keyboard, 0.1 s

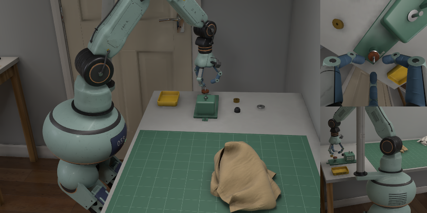R 167 681 1614, 1 100 0, -100 1 -2, 44, tips 0 -30 132, 26 15 133, -26 15 132. Base. Camera 1549, -2 44 90, 100 5 0

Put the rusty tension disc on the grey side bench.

> f12
